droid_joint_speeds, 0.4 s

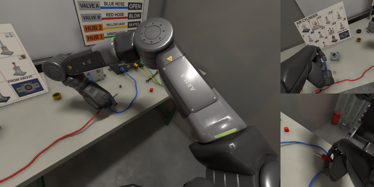R joints 121 7 -123 75 -55 111 43, 483 -144 44, 15 -37 -92, -93 -36 0, 4, tips 18 33 106, 18 59 108, 6 45 62, -10 43 56, -22 42 51. L joints 153 82 -102 124 -82 84 -119, 409 296 238, 5 -30 -95, -99 -17 0, 17, tips 17 -25 106, 17 -70 108, 7 -43 74, -10 -40 66, -22 -39 60. Torso joints 169. Base. Head -33 36. Camera 161 -52 431, 56 -44 -70, -54 -84 10

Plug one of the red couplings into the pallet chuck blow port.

[-0.01, 0.01, 0.00, -0.01, -0.01, 0.00, -0.02, 1.00, 0.000, 0.000, 0.000, 0.000, 0.000, 0.000, 0.000, 0.000, 0.000, 0.000, 0.000, 0.000, 0.000, 0.000, 0.000, -0.01, -0.02, 0.00, 0.00, 0.00, -0.01, 0.01, 0.82, 0.000, 0.000, 0.000, 0.000, 0.000, 0.000, 0.000, 0.000, 0.000, 0.000, 0.000, 0.000, 0.000, 0.000, 0.000, 0.000, 0.003, -0.039, -0.064, 0.00, 0.00]
